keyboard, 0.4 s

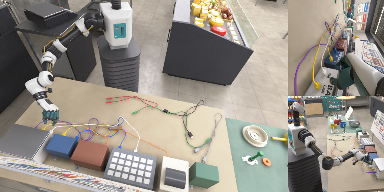R -487 805 468, -14 71 -69, 98 0 -20, 18, tips 16 24 125, 15 71 125, 7 43 69, -10 41 62, -22 40 56. Base. Camera 910, 5 75 66, 100 -7 0

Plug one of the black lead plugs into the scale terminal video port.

> d4 r35 w13 x1 middle 0 0 2 ring 0 1 1 little 0 0 1
